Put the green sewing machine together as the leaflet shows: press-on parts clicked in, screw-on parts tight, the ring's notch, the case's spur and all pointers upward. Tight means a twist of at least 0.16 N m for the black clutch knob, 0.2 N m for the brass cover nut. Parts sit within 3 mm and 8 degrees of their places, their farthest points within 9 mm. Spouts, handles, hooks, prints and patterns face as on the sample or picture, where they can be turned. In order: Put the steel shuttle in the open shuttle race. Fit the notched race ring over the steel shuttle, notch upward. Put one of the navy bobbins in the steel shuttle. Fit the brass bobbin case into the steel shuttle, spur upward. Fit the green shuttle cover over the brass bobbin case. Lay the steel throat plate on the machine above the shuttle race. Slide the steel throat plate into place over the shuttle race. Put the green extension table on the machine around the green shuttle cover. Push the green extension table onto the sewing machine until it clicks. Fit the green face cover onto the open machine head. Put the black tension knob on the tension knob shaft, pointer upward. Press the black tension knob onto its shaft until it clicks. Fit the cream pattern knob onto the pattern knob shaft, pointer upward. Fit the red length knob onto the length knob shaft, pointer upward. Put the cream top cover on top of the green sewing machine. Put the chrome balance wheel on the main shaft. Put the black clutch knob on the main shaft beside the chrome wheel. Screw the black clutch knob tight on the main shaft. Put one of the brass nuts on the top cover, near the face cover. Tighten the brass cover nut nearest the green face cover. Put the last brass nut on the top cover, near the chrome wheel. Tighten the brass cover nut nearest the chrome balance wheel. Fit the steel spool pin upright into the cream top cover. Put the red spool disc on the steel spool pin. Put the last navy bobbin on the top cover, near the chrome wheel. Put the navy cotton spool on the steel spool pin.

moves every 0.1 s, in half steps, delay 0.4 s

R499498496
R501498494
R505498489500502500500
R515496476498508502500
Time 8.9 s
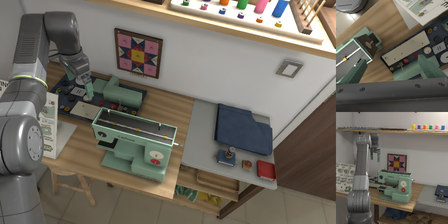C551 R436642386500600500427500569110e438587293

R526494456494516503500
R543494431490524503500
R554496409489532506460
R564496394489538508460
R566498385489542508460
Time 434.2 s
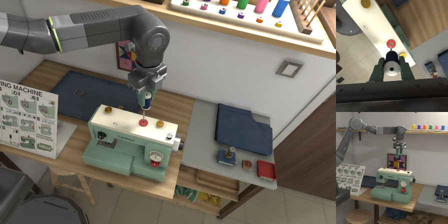C551 R497627361500600500569500572029e409557333

R494498499
R493498501
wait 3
R496502498
R496506498
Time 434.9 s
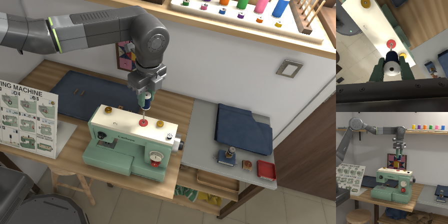C551 R496627361500600500569500572029e408557333

R494508499500502500500
R494508499
R493508498
R494510499
R496510498
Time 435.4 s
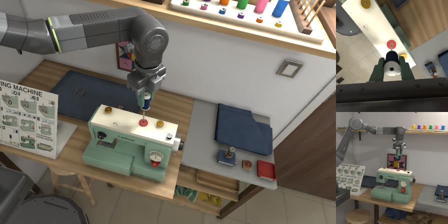C551 R496628361500600500569500572029e408557333

R497510500
R499510498
R497506500
R497502500
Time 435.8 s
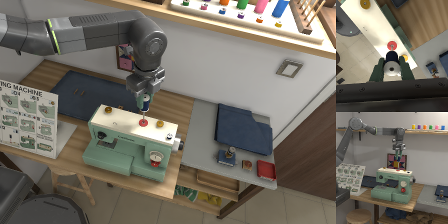C551 R495630361500600500570500572029e408557333

R497500500502500499500
R498502497
R498502497
R497504500
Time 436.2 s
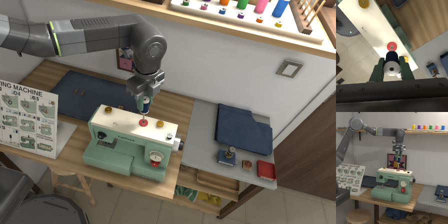C551 R495633361500600500570500572029e408557333

R497504500
hold
R496502498
R496504498
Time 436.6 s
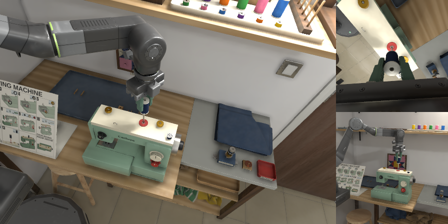C551 R495633361500600500570500572029e408557333

R497504500
hold
R499500498
R499502498
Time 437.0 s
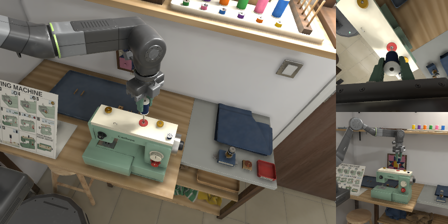C551 R495634361500600500570500572029e408557333

hold
R497502500
hold
hold
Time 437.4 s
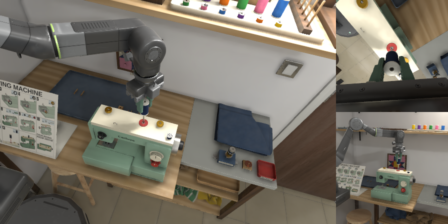C551 R495635361500600500570500572029e409557333

hold
R496502498
R496510498
R497526500
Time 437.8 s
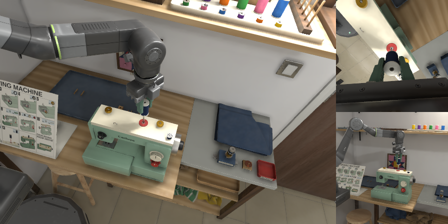C551 R495636361500600500570500572029e409557334

R499538498
R499544498
R496542498
R496534498
R497522500
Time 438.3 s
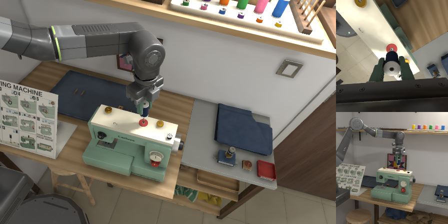C551 R495640361500600500570500572029e410558334

R497512500
R497506500
hold
hold
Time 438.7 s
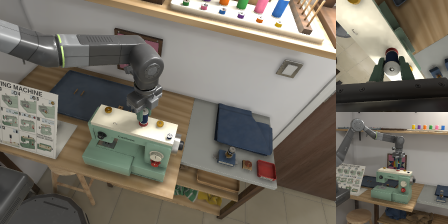C551 R495649361500600500570500572029e412559335

R499500498500500500508
hold
hold
hold
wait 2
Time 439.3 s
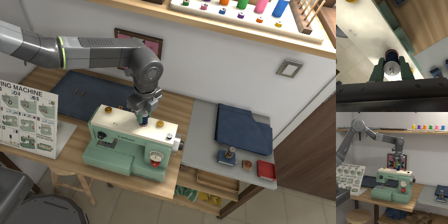C551 R495650361500600500570500572029e412559335

R496494498
R496488498
R497472500
R497450500
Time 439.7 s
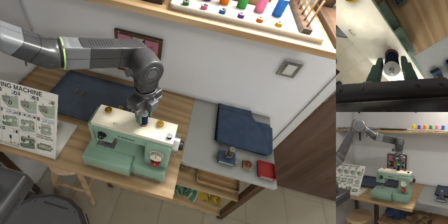C551 R495650361500600500570500572037e412560335

R491440502
R483446508500496500500
R466464519500492500500
R445482531500488500500
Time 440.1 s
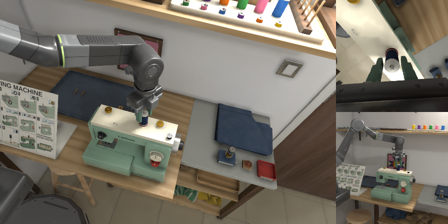C551 R495646361500600500570500572037e411559335

R422494544502484499540
R403496554502480499540
R392498560500476500540
R387498564501476502540
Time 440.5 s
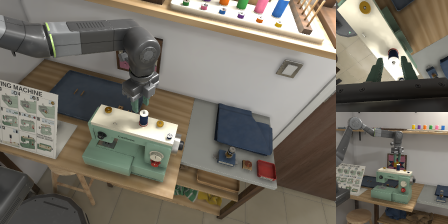C551 R489637365500600500566500575037e404555334

R386500565503476500540
R386498565503474498528
R386498565505474496500
R386500565504474499500
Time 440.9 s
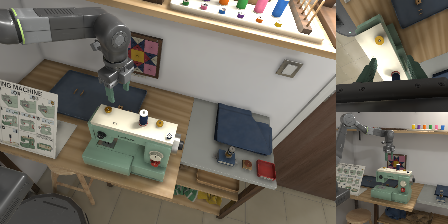C551 R470636377501600501554499584074e393550334

R393500564501476502500
R403500567498478501500
R418502560497480502500
R435502547495484504500
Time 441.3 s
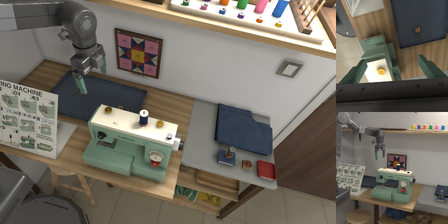C551 R442636393502600503535496594110e377545332

R458500531497490502500
R474490526502494499500
R494494499502500499500 B500500500
R496494501502500499500 B500500500
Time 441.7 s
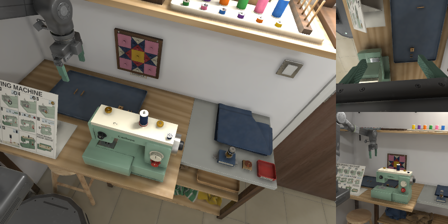C551 R426637404501600501522499598110e372545334

hold
hold
hold
R497498500
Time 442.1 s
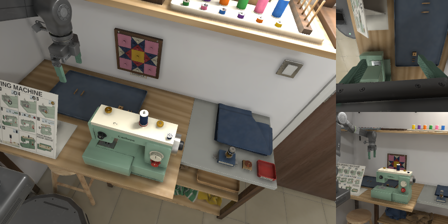C551 R423640404499600498520502598110e372546337

R496500495
R494506487
R494510474
R492512468
